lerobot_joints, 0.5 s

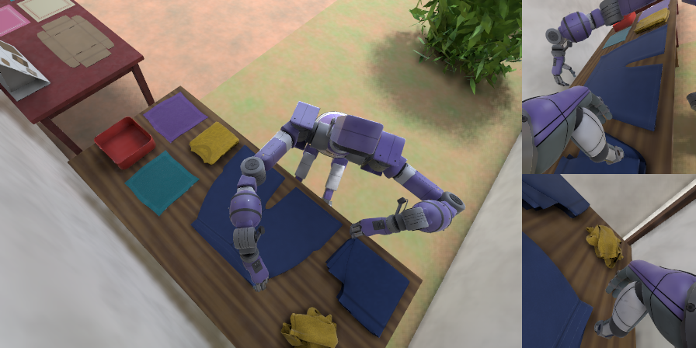R joints 129 24 -74 47 94 -68 -42, 738 -134 111, 18 -11 -98, 51 86 -1, 52, tips 15 14 124, 21 80 125, 4 80 125, -12 81 122. L joints 114 74 -49 124 112 -79 -13, 415 201 152, 0 0 -100, -41 91 0, 52, tips 15 -13 125, 21 -80 125, 4 -80 126, -12 -81 122. Torso joints 255. Base. Camera 850 -132 1196, -43 -12 -89, -38 92 6
{"right_j1.pos": 129.0, "right_j2.pos": 23.6, "right_j3.pos": -74.2, "right_j4.pos": 47.2, "right_j5.pos": 93.9, "right_j6.pos": -67.8, "right_j7.pos": -42.0, "right_grip.pos": 54, "right_thumb_x.pos": 15.2, "right_thumb_y.pos": 13.6, "right_thumb_z.pos": 124.0, "right_index_x.pos": 20.9, "right_index_y.pos": 80.2, "right_index_z.pos": 125.3, "right_middle_x.pos": 4.1, "right_middle_y.pos": 80.1, "right_middle_z.pos": 125.0, "right_ring_x.pos": -12.4, "right_ring_y.pos": 81.2, "right_ring_z.pos": 121.7, "left_j1.pos": 113.6, "left_j2.pos": 73.9, "left_j3.pos": -48.8, "left_j4.pos": 124.1, "left_j5.pos": 111.9, "left_j6.pos": -79.5, "left_j7.pos": -12.7, "left_grip.pos": 54, "left_thumb_x.pos": 15.3, "left_thumb_y.pos": -13.1, "left_thumb_z.pos": 124.7, "left_index_x.pos": 21.0, "left_index_y.pos": -80.1, "left_index_z.pos": 125.4, "left_middle_x.pos": 4.1, "left_middle_y.pos": -80.1, "left_middle_z.pos": 125.6, "left_ring_x.pos": -12.4, "left_ring_y.pos": -80.7, "left_ring_z.pos": 121.6, "t1.pos": 254.9, "forward.pos": 0.0, "left.pos": 0.0, "turn_left.pos": 0.0}

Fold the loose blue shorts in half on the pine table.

{"right_j1.pos": 126.8, "right_j2.pos": 22.8, "right_j3.pos": -73.8, "right_j4.pos": 45.9, "right_j5.pos": 93.8, "right_j6.pos": -66.3, "right_j7.pos": -44.5, "right_grip.pos": 54, "right_thumb_x.pos": 15.3, "right_thumb_y.pos": 13.4, "right_thumb_z.pos": 124.0, "right_index_x.pos": 20.9, "right_index_y.pos": 79.9, "right_index_z.pos": 125.0, "right_middle_x.pos": 4.1, "right_middle_y.pos": 80.0, "right_middle_z.pos": 124.8, "right_ring_x.pos": -12.4, "right_ring_y.pos": 81.5, "right_ring_z.pos": 121.6, "left_j1.pos": 110.3, "left_j2.pos": 69.1, "left_j3.pos": -53.9, "left_j4.pos": 124.8, "left_j5.pos": 114.8, "left_j6.pos": -77.7, "left_j7.pos": -28.1, "left_grip.pos": 55, "left_thumb_x.pos": 15.4, "left_thumb_y.pos": -12.8, "left_thumb_z.pos": 124.7, "left_index_x.pos": 20.9, "left_index_y.pos": -80.4, "left_index_z.pos": 125.9, "left_middle_x.pos": 4.1, "left_middle_y.pos": -79.7, "left_middle_z.pos": 125.4, "left_ring_x.pos": -12.4, "left_ring_y.pos": -80.5, "left_ring_z.pos": 121.6, "t1.pos": 253.3, "forward.pos": 0.0, "left.pos": 0.0, "turn_left.pos": 0.0}
